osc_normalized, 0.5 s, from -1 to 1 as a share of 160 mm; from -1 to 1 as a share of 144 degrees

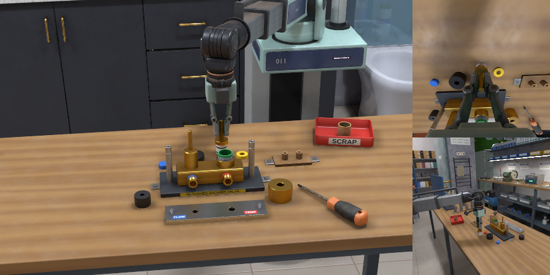R 692 -322 72, 0 0 -100, 0 100 0, 11. Base. Camera 2130 -461 798, -89 6 -46, 8 100 -2

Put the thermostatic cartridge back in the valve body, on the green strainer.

[0.336, -0.011, 0.475, 0.000, 0.000, 0.000, 0.87, 0.000, 0.000, 0.000]
